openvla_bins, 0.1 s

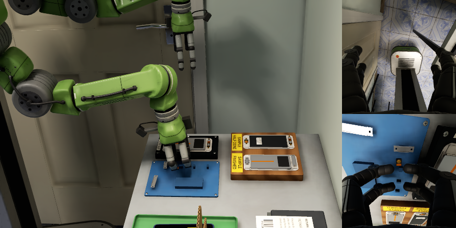R 29 130 1271, 25 83 50, -1 -51 86, 14, tips 18 -15 131, 18 15 131, -18 15 131, -18 -15 131. L 43 -185 1518, 7 86 51, 9 50 -86, 126, tips 18 74 147, 18 -74 147, -18 -74 147, -18 74 147. Camera 780, -8 -86 -51

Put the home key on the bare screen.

128 130 129 128 130 129 28 128 128 128 128 128 128 128 128 128 128 128 128 128 128 128 128 128 128 255 128 128 128 128 128 128 128 128 128 128 128 128
